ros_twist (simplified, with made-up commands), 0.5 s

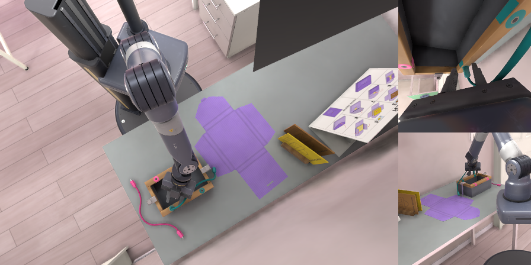R 332 -434 116, 1 -66 -75, 100 1 1, 36. Camera 396 -321 1142, -7 16 -99, 94 35 -1

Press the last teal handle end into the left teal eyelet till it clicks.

twist: {linear: {x: -0.003, y: 0.121, z: 0.019}, angular: {x: 0.00, y: 0.00, z: 0.00}}
gripper: {position: 0.036}
